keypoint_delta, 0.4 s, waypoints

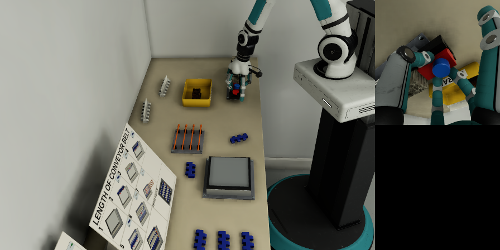R 159 983 1494, -20 98 2, -98 -20 10, 26, tips 0 -22 146, 89 -29 145, 12 16 146, -12 16 146, -89 -29 145. Base. Camera 1056, -4 62 78, 100 6 0

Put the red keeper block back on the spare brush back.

R487503502509497497537509494t500515492i500500500m498487495r502487495l500500500 B500500500
